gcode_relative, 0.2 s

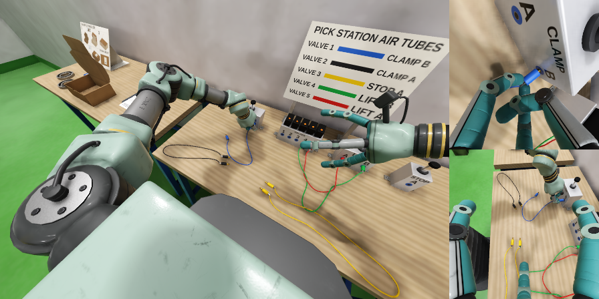R 436 -30 318, 9 81 -58, 83 -38 -40, 142, tips 0 -82 147, 71 41 147, -71 41 147. L 665 238 49, 50 -15 -85, 86 10 49, 16, tips 0 -28 101, 9 -4 147, -8 -4 147. Base. Head 33 52. Camera 90 41 607, 52 33 -79, 54 -84 0

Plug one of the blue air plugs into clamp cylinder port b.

T1 G91 G1 X-0.3 Y-0.1 Z0.1
T2 G91 G1 X0.1 Y0.3 Z0.4 A0.0 B0.0 C0.0 S1.1
